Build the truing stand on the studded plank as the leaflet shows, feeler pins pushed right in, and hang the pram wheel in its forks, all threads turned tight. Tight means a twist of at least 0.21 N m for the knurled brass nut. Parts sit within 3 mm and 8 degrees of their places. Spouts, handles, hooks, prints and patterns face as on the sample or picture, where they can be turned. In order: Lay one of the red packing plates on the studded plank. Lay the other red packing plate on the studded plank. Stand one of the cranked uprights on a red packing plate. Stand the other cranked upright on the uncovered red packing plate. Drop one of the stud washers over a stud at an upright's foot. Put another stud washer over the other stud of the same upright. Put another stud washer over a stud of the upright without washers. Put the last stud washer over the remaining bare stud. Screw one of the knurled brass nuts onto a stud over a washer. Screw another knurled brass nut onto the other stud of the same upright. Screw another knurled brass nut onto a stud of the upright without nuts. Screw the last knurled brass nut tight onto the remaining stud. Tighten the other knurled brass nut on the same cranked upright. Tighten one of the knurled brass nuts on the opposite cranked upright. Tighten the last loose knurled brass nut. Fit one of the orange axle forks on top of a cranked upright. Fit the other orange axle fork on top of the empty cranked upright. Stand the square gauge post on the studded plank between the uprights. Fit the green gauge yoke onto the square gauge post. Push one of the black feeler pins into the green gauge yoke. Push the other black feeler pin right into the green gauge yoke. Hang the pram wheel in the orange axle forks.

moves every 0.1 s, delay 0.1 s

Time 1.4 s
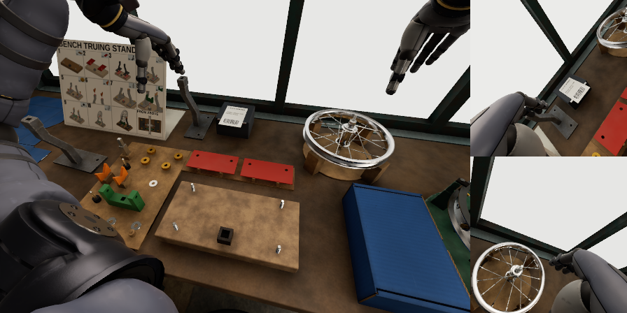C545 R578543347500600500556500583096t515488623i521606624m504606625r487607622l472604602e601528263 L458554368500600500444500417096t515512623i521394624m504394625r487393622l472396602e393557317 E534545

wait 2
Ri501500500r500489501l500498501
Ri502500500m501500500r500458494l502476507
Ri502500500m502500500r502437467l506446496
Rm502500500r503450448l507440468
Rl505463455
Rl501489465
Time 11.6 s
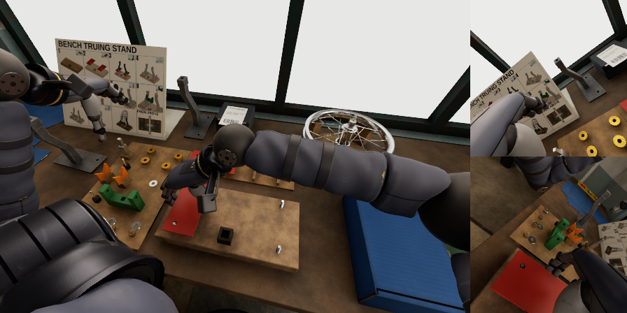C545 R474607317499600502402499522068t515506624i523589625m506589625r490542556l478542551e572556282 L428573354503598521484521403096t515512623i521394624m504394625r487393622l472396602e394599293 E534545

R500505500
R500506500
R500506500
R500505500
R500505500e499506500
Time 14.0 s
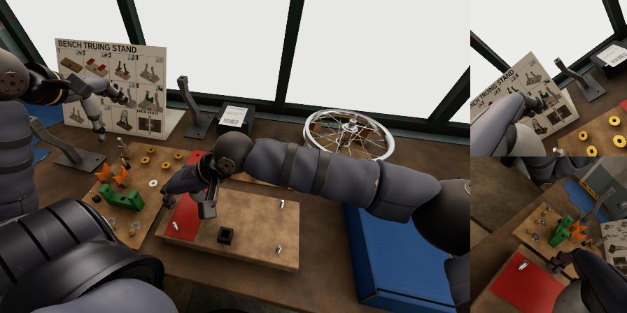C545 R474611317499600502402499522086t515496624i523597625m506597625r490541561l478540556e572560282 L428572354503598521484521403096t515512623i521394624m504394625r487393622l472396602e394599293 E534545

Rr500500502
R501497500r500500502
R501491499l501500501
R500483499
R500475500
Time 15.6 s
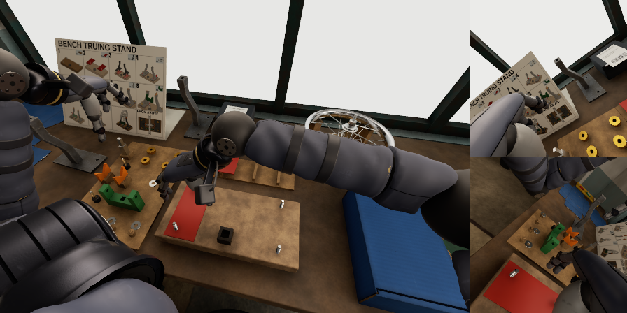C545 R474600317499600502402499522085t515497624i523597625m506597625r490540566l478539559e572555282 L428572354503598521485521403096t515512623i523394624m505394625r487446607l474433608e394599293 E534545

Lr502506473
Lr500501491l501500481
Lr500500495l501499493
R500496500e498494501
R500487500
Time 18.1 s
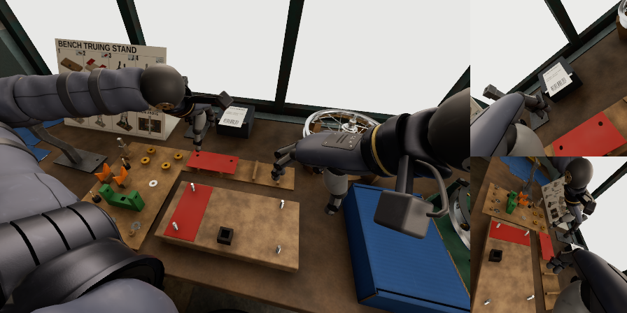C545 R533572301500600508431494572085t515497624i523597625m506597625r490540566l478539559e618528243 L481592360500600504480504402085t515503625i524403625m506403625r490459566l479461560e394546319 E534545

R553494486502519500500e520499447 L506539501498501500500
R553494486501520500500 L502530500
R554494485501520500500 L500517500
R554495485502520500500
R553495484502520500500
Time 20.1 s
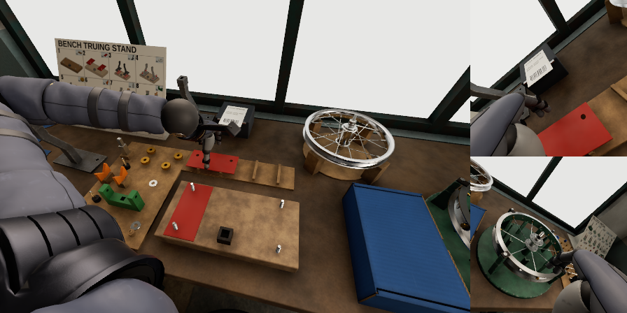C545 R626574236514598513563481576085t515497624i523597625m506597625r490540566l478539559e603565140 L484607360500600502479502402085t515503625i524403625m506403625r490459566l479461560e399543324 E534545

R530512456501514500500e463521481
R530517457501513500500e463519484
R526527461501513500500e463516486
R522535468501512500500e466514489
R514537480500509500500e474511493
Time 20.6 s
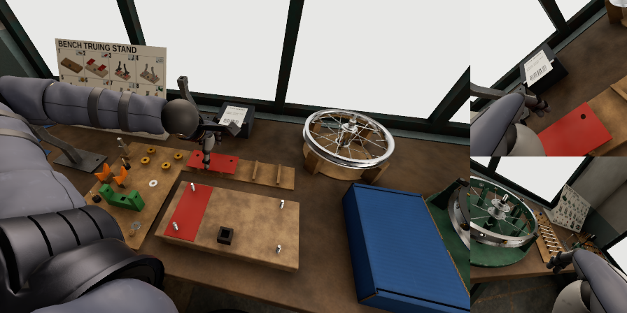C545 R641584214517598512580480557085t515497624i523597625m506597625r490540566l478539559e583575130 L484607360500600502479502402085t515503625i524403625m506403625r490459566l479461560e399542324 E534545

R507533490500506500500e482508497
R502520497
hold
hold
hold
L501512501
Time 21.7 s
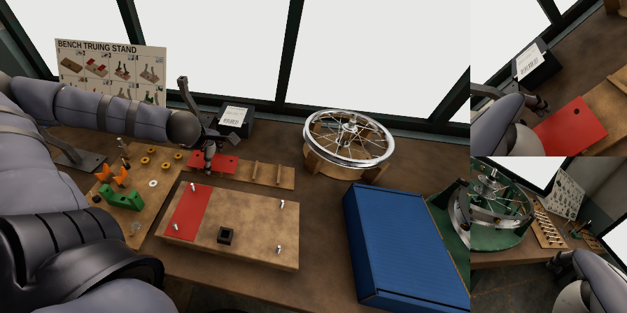C545 R644595210517598511583480551085t515497624i523597625m506597625r490540566l478539559e574579128 L484615360500600501478501403085t515503625i524403625m506403625r490459566l479461560e401542326 E534545

L500500500
hold
Lt500498500i500504500m500504500
Lt500497500i500505500m500505500
Li500505500m500505500
Lt500497500i500505500m500505500
Lt500497500i500505500m500505500
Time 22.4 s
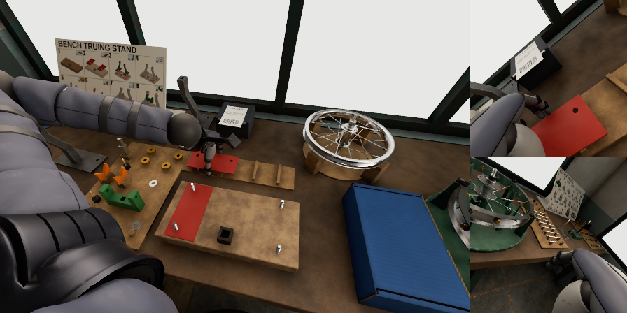C545 R644595210517598511583480551085t515497624i523597625m506597625r490540566l478539559e574579128 L484616360500600501478501403077t515500625i524408625m506408625r490459566l479461560e402542326 E534545

Li500505500m500505500
Lt500497500i500505500m500505500
Lt500502500i501500500m500505500
Lt500499500i500501500m500501500
Lt500493500i500502500m500501499r500500498l500500498
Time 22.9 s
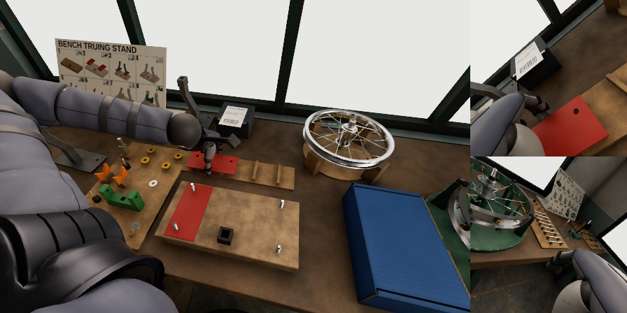C545 R644595210517598511583480551085t515497624i523597625m506597625r490540566l478539559e574579128 L484616360500600501478501403070t515499625i524414625m506414625r490459566l479461560e402542326 E534545

Lt500489500i499504500m500502499r500500497
Lt500492500r500500497l500500497
Lt500492500i500506500m500505500r500500497
Li500506500r500500497l501499498
Lr500500497l501499498
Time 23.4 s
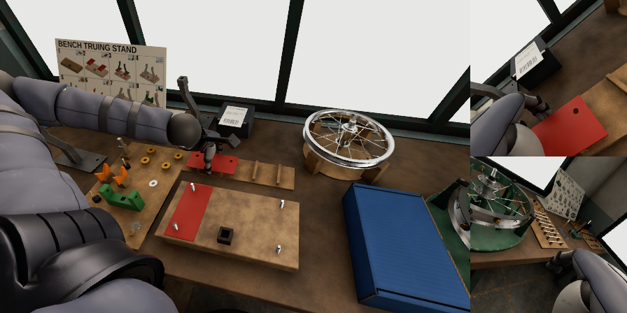C545 R644595210517598511583480551085t515497624i523597625m506597625r490540566l478539559e574579128 L484616360500600501478501403068t515497624i524414625m506414625r490460562l479460556e402542326 E534545

L500498499
L503487496500503500500r500500497l500500498
L507475490500509500500
L516472478500517500500t501491501r500499497l500500498
L523475468500524500500
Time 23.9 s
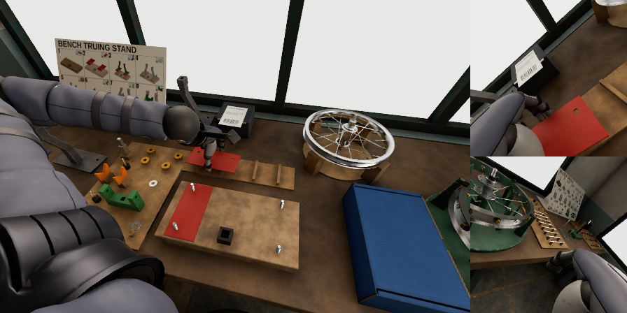C545 R644595210517598511583480551085t515497624i523597625m506597625r490540566l478539559e574579128 L486609357500600501469501405068t515497624i524415625m506414625r490460558l479460553e400542324 E534545

L526481465500527500500
L525486466500528499500r499499499l500499499
L523489468499528499500
L522491469499528500500e505494504
L522492470500528500500e508492506
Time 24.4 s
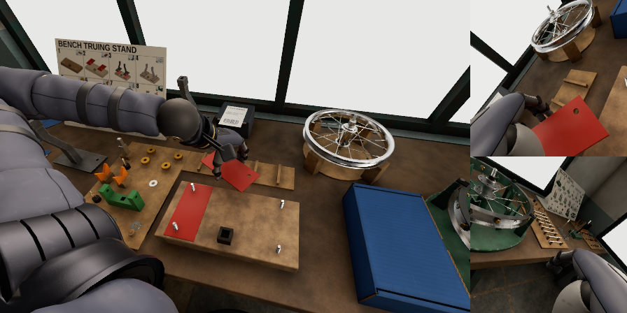C545 R644595210517598511583480551085t515497624i523597625m506597625r490540566l478539559e575579128 L499601340501600501427501431068t515497625i524415625m506414625r490458556l478459552e400539324 E534545

L522493470500528500500e511485507
L522492471499528499500
L522491470499528499500
L523492468500528499500
L525494466500528500500
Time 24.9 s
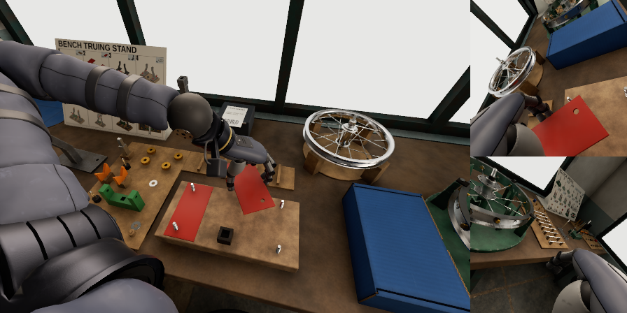C545 R644595210517598511583479551085t515497624i523597625m506597625r490540566l478539559e575579128 L511597323501600500403501477068t515497625i524415625m506414625r490458556l478458551e408530328 E534545

L527497463499528500500
L528502462499526500500e545482517
L521514471499519500500
L512523484499511499500
L504518494499505499500
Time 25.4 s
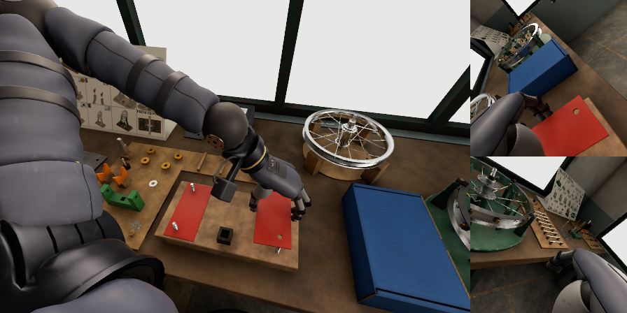C545 R644595210517598511583480551085t515497624i523597625m506597625r490540566l478539559e574579128 L523599306500600500402500520068t516497625i524414625m506414625r490458556l478458551e428520336 E534545

hold
hold
hold
L500500501
L500503501
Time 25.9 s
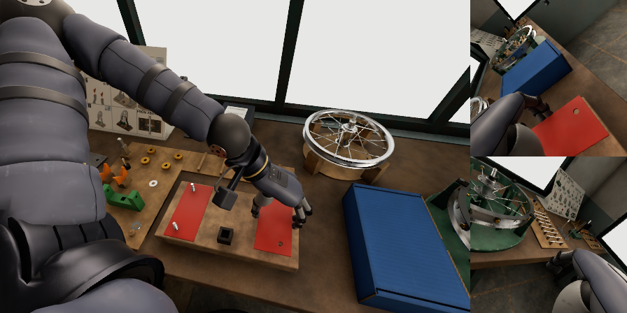C545 R644595210517598511583480551085t515497624i523597625m506597625r490540566l478539559e574579128 L524603305501600499403501522068t515497625i524415625m506414625r490458556l478458551e432521338 E534545

L500505501
L501505500501500500500
L501505500
L500504500t499491500i500504500r500499499
L500503501
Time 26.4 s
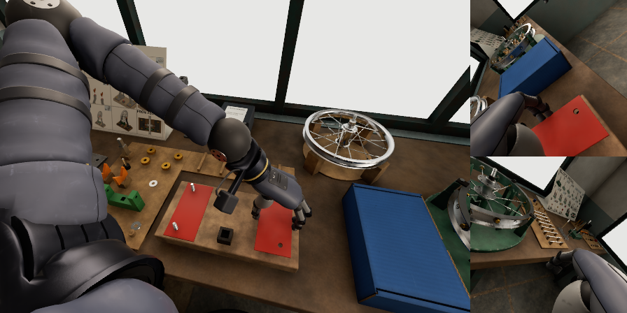C545 R644595210517598511583480551085t515497624i523597625m506597625r490540566l478539559e574579128 L524605306501600500403501522068t515497625i524414625m506414625r490458556l478458551e433522338 E534545

hold
L499501500
hold
hold
L499500499
L500501499t501491501
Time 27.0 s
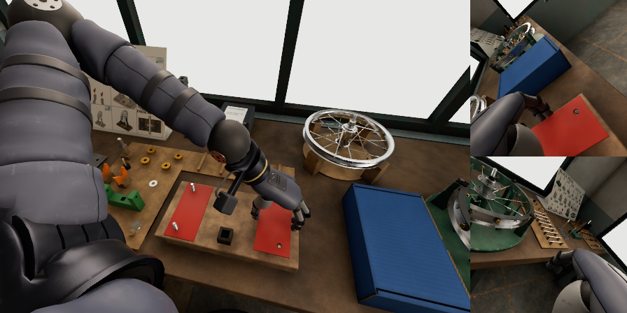C545 R644595210517598511583480551085t515497624i523597625m506597625r490540566l478539559e574579128 L524606306501600500403501522068t514497625i524414625m506414625r490457556l478458551e433522339 E534545

hold
L501500500
L501500500
L501500501
hold
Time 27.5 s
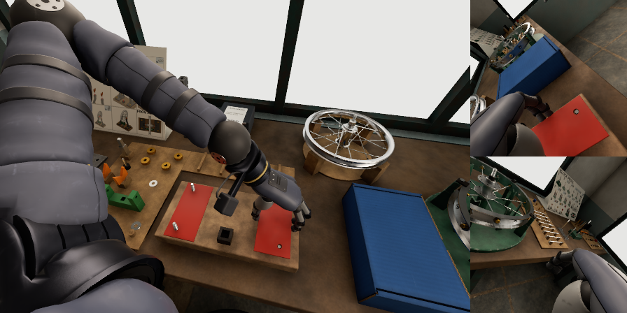C545 R644595210517598511583480551085t515497624i523597625m506597625r490540566l478539559e574579128 L524606306501600500403501522068t515497625i524414625m506414625r490457556l478458551e433523339 E534545

L500500501
L499501500
L499503500
L499505500
L500505500
L500505500
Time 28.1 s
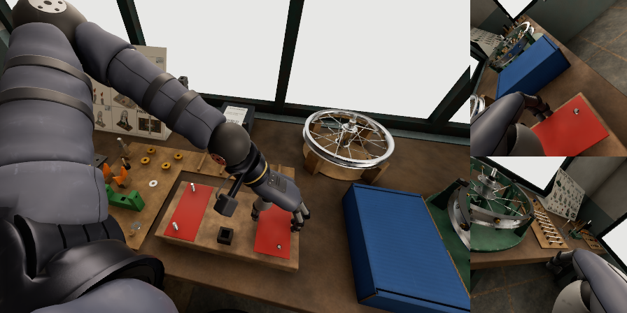C545 R644595210517598511583480551085t515497624i523597625m506597625r490540566l478539559e574579128 L524607306501600500402501522068t515497625i524414625m506414625r490457556l478458551e434523339 E534545

L500506500
L500506500
L500506500e505500501
L500505500
hold
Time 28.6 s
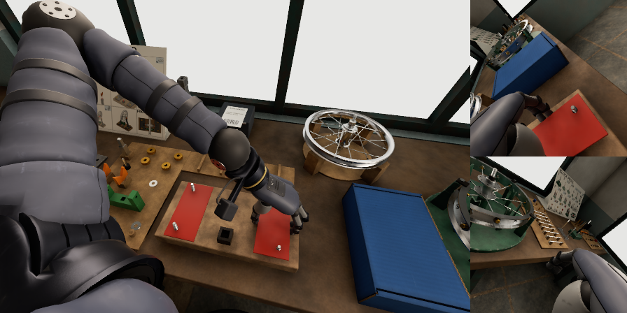C545 R644595210517598511583480551085t515497624i523597625m506597625r490540566l478539559e574579128 L524611306501600499403501522068t516497625i524414625m506414625r490457556l478458551e435525340 E534545

L500500500
hold
hold
hold
hold
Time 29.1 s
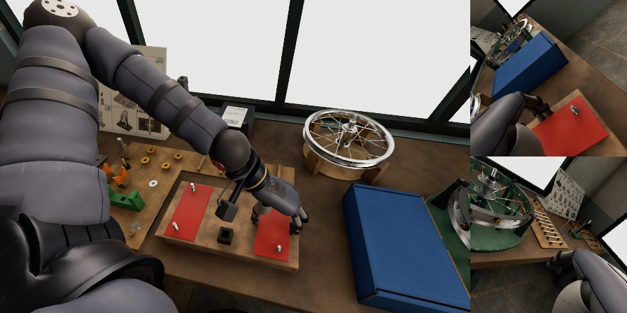C545 R644595210517598511583480551085t515497624i523597625m506597625r490540566l478539559e574579128 L524611306501600500402501522068t515498625i524415625m506414625r490457556l478458551e436524340 E534545

hold
Lt500494500i499503500m500502500
Lt500499500i500501500m500501500
Lt500501500i500499500m500499500
Lt500502500i500497500m500497500
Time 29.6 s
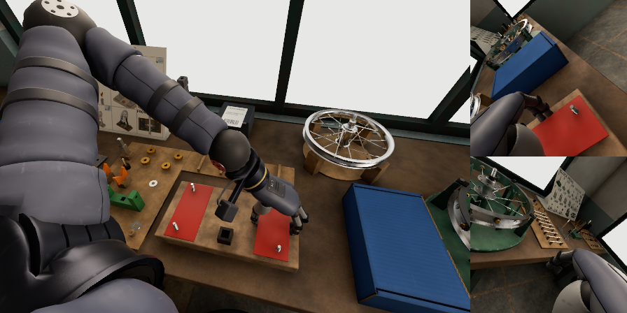C545 R644595210517598511583480551085t515497624i523597625m506597625r490540566l478539559e574579128 L524611306501600500402501522070t515499625i524414625m506414625r490457556l478458551e436525340 E534545

Lt500503500i500496500m500496500
Lt500506500i500493500m500493500r500500501l500500501
Lt500506500i500492500m500492500r500500503
Lr500503505l501502505
Lt500502500r500502506l500501504
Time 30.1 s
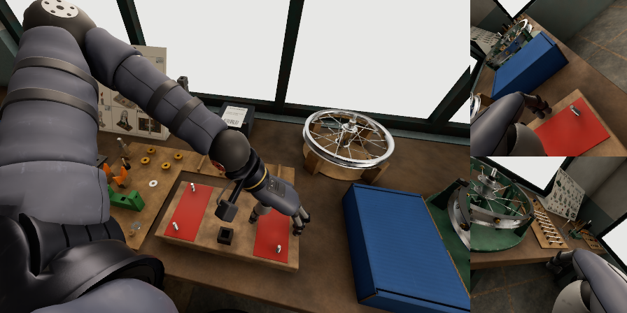C545 R644595210517598511583480551085t515497624i523597625m506597625r490540566l478539559e574579128 L524611306501600500403501522086t515506625i524405626m506405625r490458558l478459552e435525340 E534545

Lr500501503l500501502
L500498500m500499500r500500502l500500502
L500493500r500500502
L500485500t500499500
L500477500t500497500r500500502l500500502
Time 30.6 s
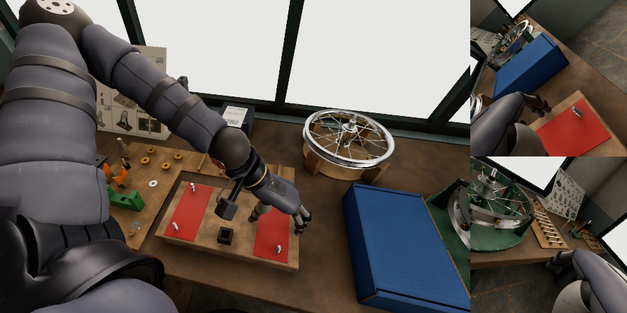C545 R644595210517598511583480551085t515497624i523597625m506597625r490540566l478539559e574579128 L524609306501600500402501522088t515507625i524404625m506403625r490460563l478460557e435524340 E534545

L500474500t500497500r500500502
L500483500r500500502
hold
Ll501501501
hold
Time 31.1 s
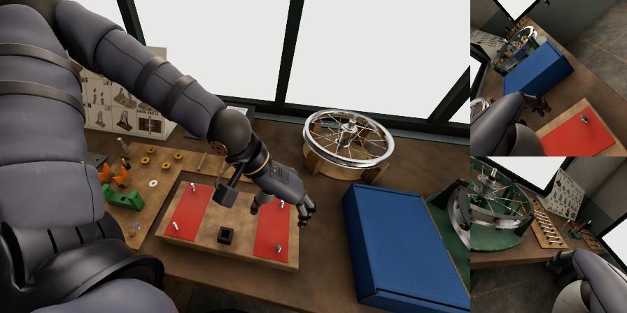C545 R644595210517598511583480551085t515497624i523597625m506597625r490540566l478539559e574579128 L524601306501600500402501522085t515504625i524404625m506403625r490460566l478460559e433517336 E534545

R500499500 L500499500
R500493500e500493500 L500494499e500495501
R500485500e500485500 L500485500e500486501
R500478500e500478500 L499478500e499479500
R500475500e501477500 L499475500e499477499
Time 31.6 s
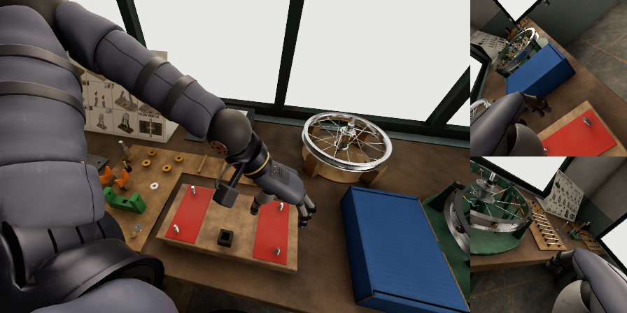C545 R644595210517598511583480551085t515497624i523597625m506597625r490540566l478539559e575580128 L524600306501600500403501522085t515504625i524404625m506403625r490460566l479461560e432518336 E534546

R500476500e501477500 L500476500e500477499
R500481500e499479500 L500481500e502480501
R500490500e498486500 L500490500e502487502
L500497500e501496501
hold
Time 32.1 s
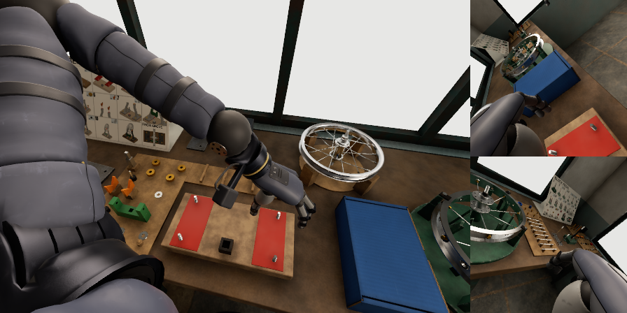C545 R644596210517598511583479551085t515497624i523597625m506597625r490540566l478539559e574579128 L524601306501600500402501522085t515504625i524404625m506403625r490460566l479461560e433518336 E534545

hold
hold
hold
R500497500 L500497500
R500490500e500491500 L500491500e500491500
R500482500e499482500 L500483500e500482500
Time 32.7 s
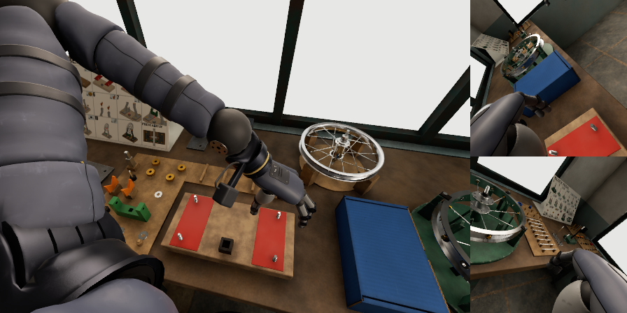C545 R644595210517598511583480551085t515497624i523597625m506597625r490540566l478539559e575579128 L524600306501600500402501522085t515504625i524404625m506403625r490460566l479461560e432517336 E534546

R500476500e500477500 L499476500e500476499
R499473500e501476500 L499473500e498475498
R500473500e501476500 L500473500e498476499
R500477500e500476500 L500477500e500477500
R500479500e499477500 L500479500e501478500
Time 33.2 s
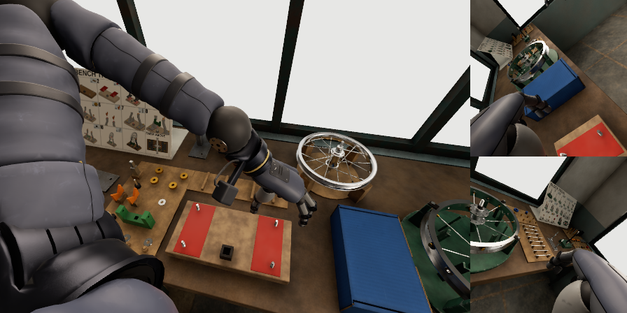C545 R644593210517598511583479551085t515497624i523597625m506597625r490540566l478539559e575580128 L524599306501600500402501522085t515504625i524404625m506403625r490460566l479461560e432518335 E534545

R500482500e498479500 L500482500e502480501
R500489500e497485500 L500489500e503486502
hold
hold
hold
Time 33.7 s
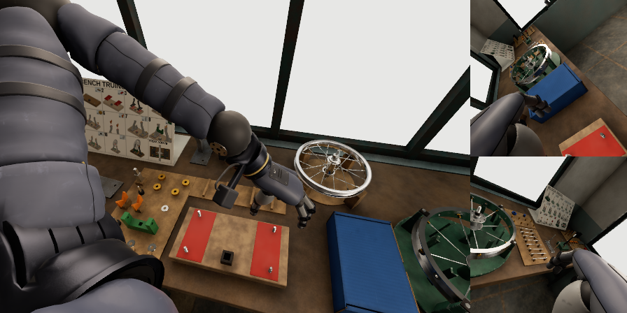C545 R644596210517598511583479551085t515497624i523597625m506597625r490540566l478539559e574579128 L524601306501600500402501522085t515504625i524404625m506403625r490460566l479461560e433517336 E534545

hold
hold
L503491504
L506484510
L512481518
L517481525
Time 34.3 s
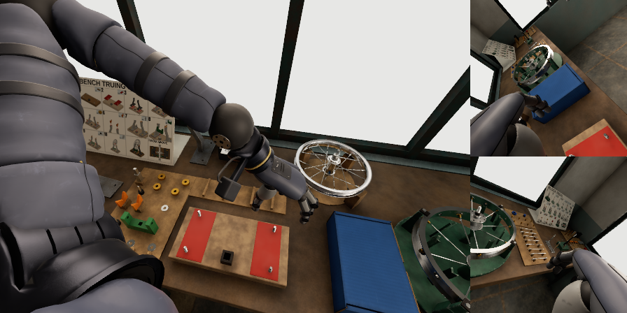C545 R644595210517598511583480551085t515497624i523597625m506597625r490540566l478539559e574579128 L525598308501600500402501522085t515504625i524404625m506403625r490460566l479461560e432516335 E534545

L517485525
R500500500 L513490520
L507495511
hold
L500499500
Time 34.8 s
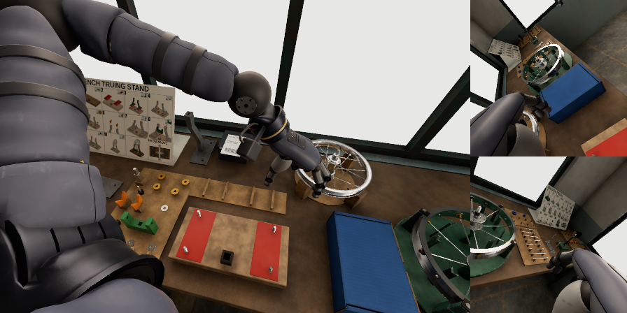C545 R644595210517598511583480551085t515497624i523597625m506597625r490540566l478539559e574579128 L532591318501600499403501522085t515504625i524404625m506403625r490460566l479461560e434517336 E534545

hold
L498500501t500497500i500504500m500504500
L487500504500498500500t500489500i500512500m500512500
L472500507500496500500i500512500m500512500
L457500510500493500500t500491500i500511500m500512500
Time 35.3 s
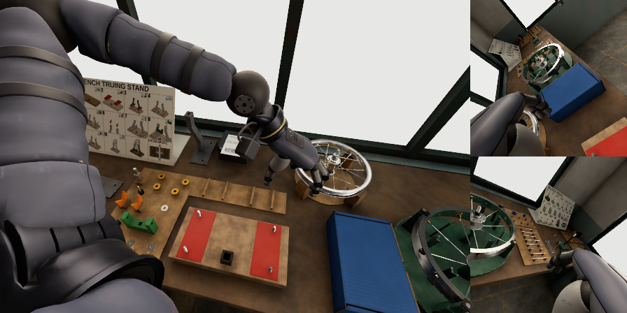C545 R644596210517598511583480551085t515497624i523597625m506597625r490540566l478539559e574579128 L530591319501600500402501521076t515499625i524409626m506408625r490460566l479461560e431518336 E534545

L448500513500491500500t500491500i500511500m500511500
L446500513500489501500t500491500i500505500m500505500e437543474
L446500513500488501500t500491500i500504500m500505500
L446500513500486501500t500499499i499503499m500503499r500500499l500500499
L446500513500486501500t500500499i500502500m500502500r500500501l501500500
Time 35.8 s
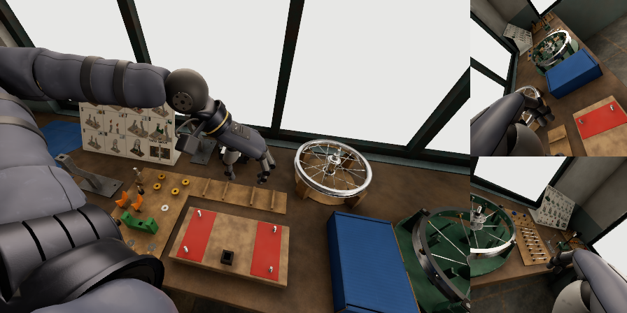C545 R644595210517598511583480551085t515497624i523597625m506597625r490540566l478539559e574579128 L505591325501600500400501504047t515484625i524423626m506422626r490460566l479461560e401537324 E534545

L445501513500485501500t500498500i500502500m500501500r500499500l501500500
L445501514500484501500t500493500i500503500m500503500r500500498l500500499e484578454
L445501514500484502500t500499500i500501500m500501500r500500499l499500500
L445500513500483502500t499500500i500499500m500499500r500500501
L445500513500482502500t500502500i500498500r500500501l500500501
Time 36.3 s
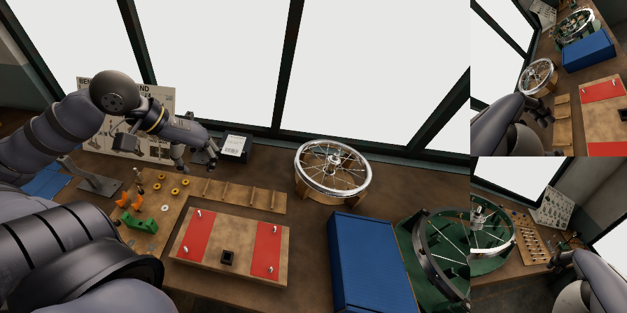C545 R644595210517598511583480551085t515497624i523597625m506597625r490540566l478539559e575579128 L476591332502600500403502476039t515480624i524427625m506426625r490460565l479461559e387579300 E534545

L444500513499482502500m500499500
L443500514499482502500
L444500514500482502500
L444500514500482501500e500510476
L444500514500482501500
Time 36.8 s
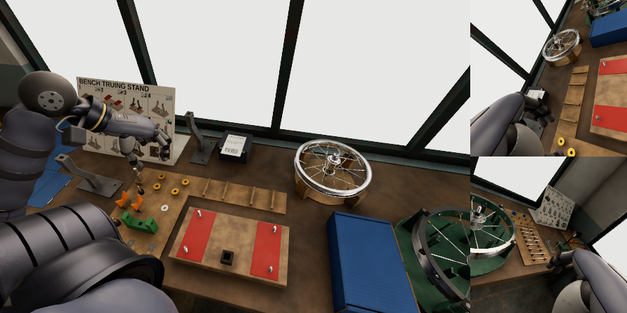C545 R644595210517598511583480551085t515497624i523597625m506597625r490540566l478539559e574579128 L447591339501600500415501447042t515482624i524425625m506425625r490460566l478461560e388596282 E534545

L444500514500483501500e495498480
L444500514500483502500e492491480
L444500514500483502500e494493485
L445499513500484501500e497495492
L445499514500485501500e497496496
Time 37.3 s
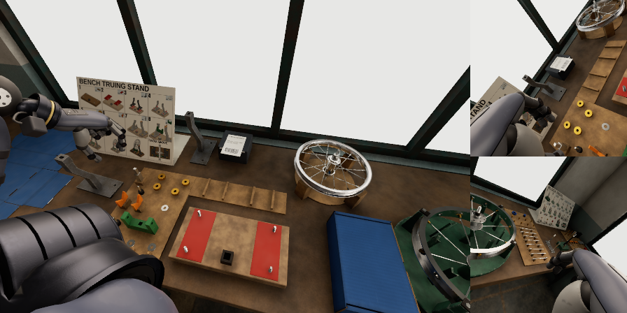C545 R644595210517598511583479551085t515497624i523597625m506597625r490540566l478539559e574579128 L418592346500600500436500423042t515482624i524425625m506425625r490460566l478461560e386595272 E534545

L445500514500485501500e496494499
L445501514500486501500
L445502513500487501500
L446506513500489501500
L450513513500490501500
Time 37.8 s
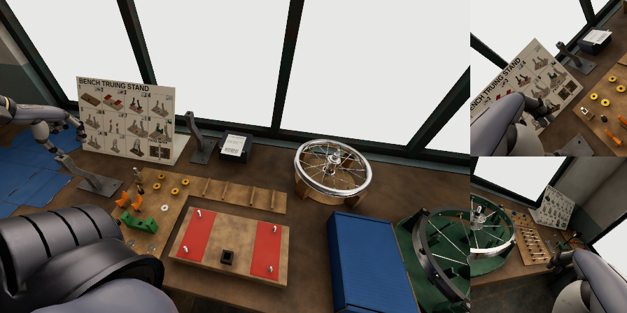C545 R644595210517598511583480551085t515497624i523597625m506597625r490540566l478539559e574579128 L389592353501600499458499409042t515482624i524425625m506425625r490460566l478461560e385592272 E534545

L465520510501493501500
L481524505501496501500
L493516502
L498506501500499501500
hold
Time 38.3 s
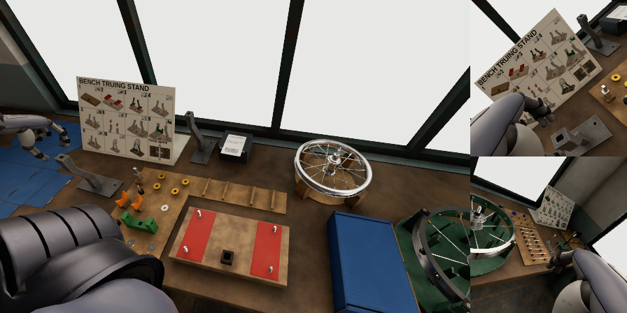C545 R644595210517598511583479551085t515497624i523597625m506597625r490540566l478539559e575579128 L373602357500600499468500405042t515482624i524425625m506425625r490460566l478461560e385593272 E534545

hold
hold
hold
L501512500501499500500
L502524500
L502524500
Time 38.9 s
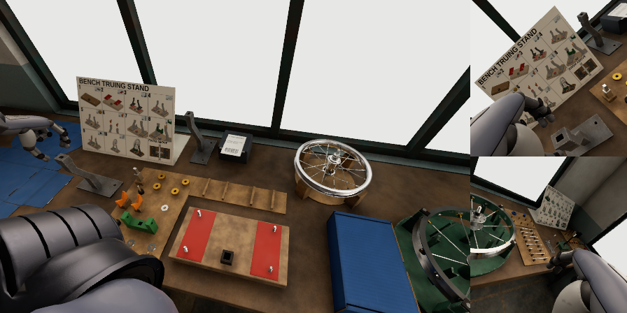C545 R644595210517598511583480551085t515497624i523597625m506597625r490540566l478539559e574579128 L373603357500600500469500405042t515482624i524425625m506425625r490460566l478461560e386594271 E534545

L501516501
L500508500
L500503500
hold
hold
